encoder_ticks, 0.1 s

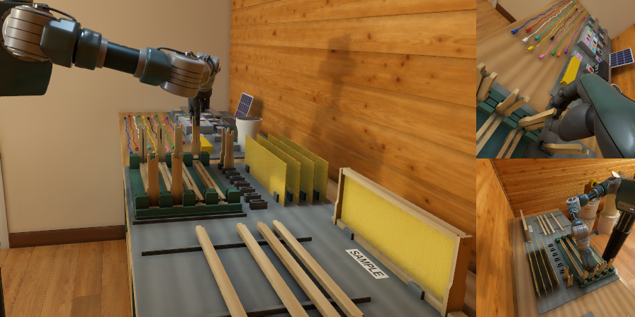R joints 75 15 -79 74 87 -56 -26, 592 128 1047, 5 0 -100, 20 98 1, 4, tips 15 36 125, 24 55 125, 8 54 125, -10 42 56, -22 42 51. Torso joints 821. Base. Camera -58 -1281 1323, 49 84 -25, 87 -50 3
2899,2218,1145,2886,3037,1405,1752,4,15,36,125,24,55,125,8,54,125,-10,42,56,-22,42,51,821,0,0,2048

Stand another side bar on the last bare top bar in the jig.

2895,2217,1124,2877,3045,1428,1743,0,15,54,119,22,48,123,6,44,120,-10,42,57,-21,42,51,820,0,0,2048
